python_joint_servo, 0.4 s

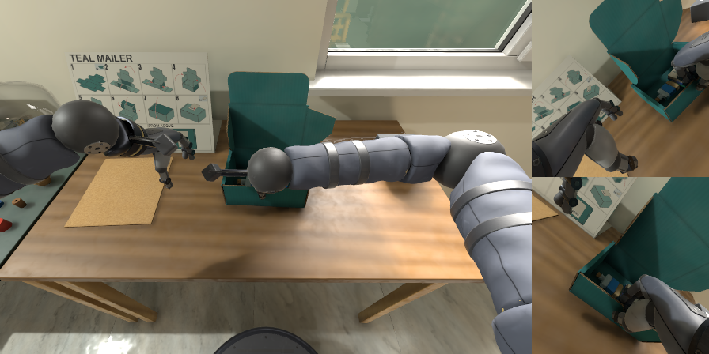R joints 82 20 -92 115 44 -93 96, 477 9 842, 0 0 -100, 100 0 0, 1, tips 15 39 124, 20 55 126, 4 54 125, -12 54 121, -28 53 109. L joints 72 63 -65 128 60 -75 49, 489 204 918, 3 -1 -100, -96 26 -3, 76, tips 15 -1 124, 23 -93 125, 6 -92 125, -10 -40 66, -21 -39 59. Torso joints 590. Base. Head 0 49. Camera 128 0 1299, 66 0 -75, 0 -100 0
right.servo_j([1.434, 0.341, -1.609, 2.014, 0.774, -1.617, 1.672])
right.gripper.move(0.001)
right.move_thumb(0.015, 0.039, 0.124)
right.move_index(0.020, 0.055, 0.126)
right.move_middle(0.004, 0.054, 0.125)
right.move_ring(-0.012, 0.054, 0.121)
right.move_little(-0.028, 0.053, 0.109)
left.servo_j([1.258, 1.096, -1.141, 2.233, 1.047, -1.314, 0.852])
left.gripper.move(0.076)
left.move_thumb(0.015, -0.001, 0.124)
left.move_index(0.023, -0.093, 0.125)
left.move_middle(0.006, -0.092, 0.125)
left.move_ring(-0.010, -0.040, 0.066)
left.move_little(-0.021, -0.039, 0.059)
torso.move(0.590)
base.move(0.000, 0.000, 0.000)
head.move(0.000, 0.851)

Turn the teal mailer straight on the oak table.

right.servo_j([1.434, 0.342, -1.608, 2.014, 0.775, -1.618, 1.672])
right.gripper.move(0.025)
right.move_thumb(0.015, 0.025, 0.124)
right.move_index(0.020, 0.069, 0.126)
right.move_middle(0.004, 0.069, 0.125)
right.move_ring(-0.012, 0.070, 0.122)
right.move_little(-0.028, 0.071, 0.109)
left.move_thumb(0.016, -0.001, 0.124)
